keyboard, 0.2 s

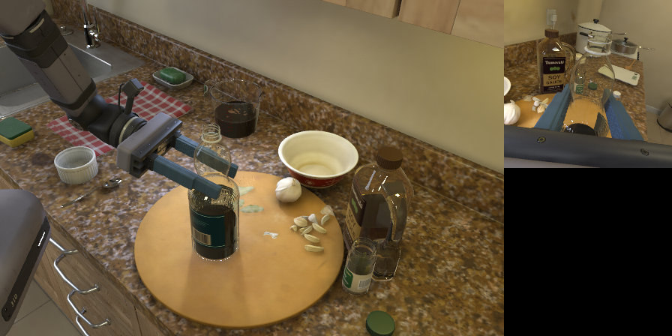R -46 474 583, 89 25 -39, -40 -3 -92, 53. Camera 655, 1 61 79, 100 -1 0

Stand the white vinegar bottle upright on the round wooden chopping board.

> f2 x10
